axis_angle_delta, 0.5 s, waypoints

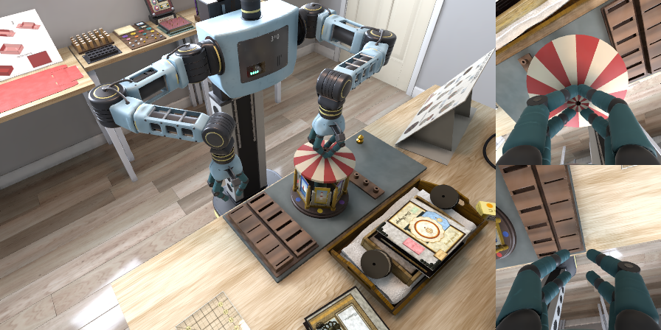R 385 -322 180, 0 0 -100, -15 -99 0, 22, tips 19 -19 131, 19 19 131, -19 19 131, -19 -19 131. L 453 -26 220, 0 0 -100, -40 -92 0, 0, tips 20 5 129, 19 -6 129, -19 -11 130, -19 10 130. Base. Camera 932 -556 870, -62 34 -71, 54 84 -7

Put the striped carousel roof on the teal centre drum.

right position: 0.0 0.0 0.0; rotation: 0.53 -0.77 -0.36 0.1; index: 0.0 0.1 0.0; middle: 0.0 0.1 0.0; ring: 0.0 0.0 0.0
left position: 0.0 0.0 -3.7; rotation: 0.66 -0.75 -0.09 0.1; thumb: -0.1 -1.2 -0.6; index: 0.0 2.1 -1.4; middle: 0.0 2.4 -1.4; ring: 0.0 -2.7 -1.6
base: 0.0 0.0 0.0
